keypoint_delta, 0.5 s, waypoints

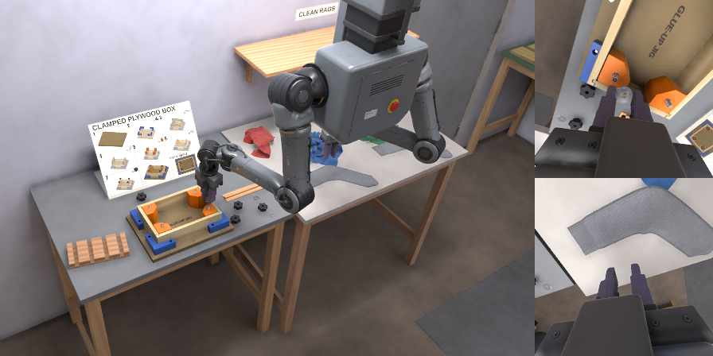R 361 1253 1667, 0 100 0, 92 0 39, 22. L -109 1292 1409, 0 100 1, -78 0 63, 25. Base. Camera 1420, 5 64 76, 100 -8 0

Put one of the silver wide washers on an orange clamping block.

R500500500499500501499500501 L503508477519501485482501515 B500500500
